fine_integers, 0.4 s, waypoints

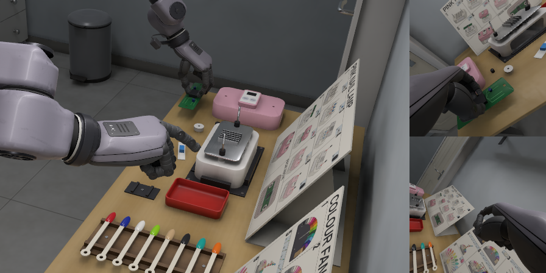R 329 -200 293, 35 33 -88, 64 60 48, 0, tips 32 78 95, 26 110 122, 5 41 64, -11 37 59, -27 36 54. L 165 507 54, 1 1 -100, -100 1 -1, 17, tips 15 -32 123, 22 -64 124, 5 -63 125, -12 -42 56, -28 -39 51. Base. Camera 535 -800 759, -20 82 -53, 95 30 10
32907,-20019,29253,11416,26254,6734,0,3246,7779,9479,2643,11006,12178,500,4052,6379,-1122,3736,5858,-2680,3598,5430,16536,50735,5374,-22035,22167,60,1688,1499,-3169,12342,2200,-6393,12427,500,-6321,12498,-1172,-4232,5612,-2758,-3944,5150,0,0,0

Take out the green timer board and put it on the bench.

32921,-20016,29255,11416,26253,6736,0,3244,7862,9474,2673,11018,12174,500,4054,6370,-1112,3717,5836,-2673,3602,5423,15797,51811,1750,-21946,22264,83,193,1669,-4760,11768,2111,-5717,12235,500,-5215,11991,-1161,-4236,5604,-2727,-3912,5177,0,-12,0
